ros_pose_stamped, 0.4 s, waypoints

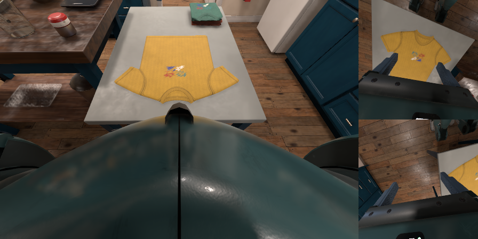R 293 -447 1121, 0 0 -100, 0 100 0, 110. L 415 -16 1084, 0 0 -100, -12 99 0, 101. Base. Head 0 62. Camera 94 0 1168, 47 0 -88, 0 -100 0
right_pose: {position: {x: 0.2933, y: -0.4468, z: 1.1206}, orientation: {x: 0.000, y: -1.000, z: 0.000, w: 0.000}}
right_gripper: {position: 0.1100}
left_pose: {position: {x: 0.4152, y: -0.0164, z: 1.0842}, orientation: {x: -0.059, y: 0.998, z: 0.000, w: 0.000}}
left_gripper: {position: 0.1010}
base: {forward: 0.0000, left: 0.0000, turn_left: 0.000}
head: {pan: 0.000, tilt: 1.084}

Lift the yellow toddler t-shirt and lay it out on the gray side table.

left_pose: {position: {x: 0.4142, y: 0.0171, z: 1.0462}, orientation: {x: -0.212, y: 0.977, z: 0.000, w: 0.000}}
left_gripper: {position: 0.0880}
